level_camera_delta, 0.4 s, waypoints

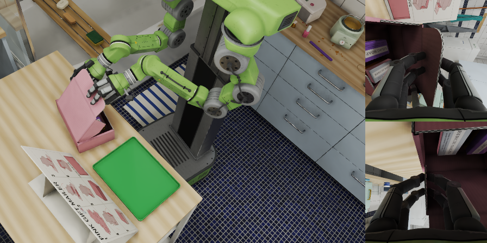R -262 1179 861, -68 62 -40, 49 -2 -87, 0, tips 19 -7 146, 18 6 146, -18 6 146, -18 -7 146. L -176 1103 750, -80 34 -49, -29 -94 -18, 0, tips 18 7 146, 18 -7 145, -18 -8 146, -18 7 147. Base. Camera 2157, 13 84 52, 99 -15 0

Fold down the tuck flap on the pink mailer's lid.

R500501500500500500500t500515492i500480490m500481490r500517492 L502504501486500523500t500487493i500517492m500520490r500480489
